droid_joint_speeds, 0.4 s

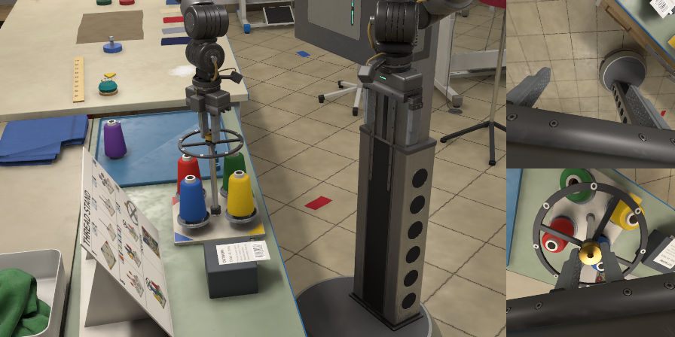R joints 96 0 -108 89 -72 7 163, 501 -12 245, 0 0 -100, -27 96 0, 28. L joints -14 124 11 125 -65 24 138, 367 479 411, 0 0 -100, 0 -100 0, 110. Torso joints 898. Base. Camera 1231 1393 984, -46 -76 -47, -85 53 -3

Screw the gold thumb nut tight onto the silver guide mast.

[0.00, -0.01, 0.00, -0.01, 0.00, 0.00, 0.00, 0.64, 0.00, 0.00, -0.01, -0.01, 0.00, 0.00, -0.01, 0.00, 0.000, 0.000, 0.000, 0.000]
